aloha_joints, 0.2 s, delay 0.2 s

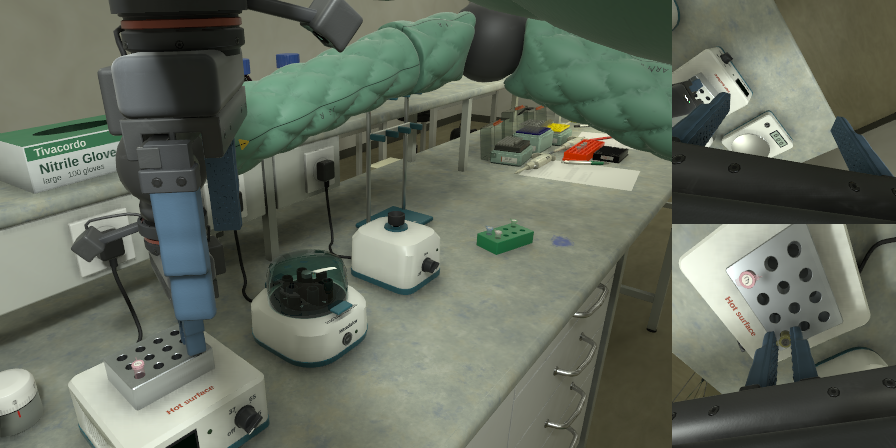R joints -61 140 57 86 -67 78 11, 884 -298 123, 0 0 -100, 45 -89 0, 15. L joints 116 14 -94 79 -66 97 -115, 803 -98 328, 0 0 -100, 0 100 0, 110. Torso joints 586. Camera 737 199 465, -4 -92 -39, -100 5 -3
[2.022, 0.248, -1.637, 1.376, -1.158, 1.695, -2.001, 1.00, -1.067, 2.441, 0.988, 1.507, -1.174, 1.364, 0.189, 0.14, 0.586]

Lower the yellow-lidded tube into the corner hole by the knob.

[2.022, 0.248, -1.637, 1.375, -1.158, 1.696, -2.002, 1.00, -1.069, 2.442, 0.988, 1.505, -1.173, 1.364, 0.189, 0.23, 0.586]
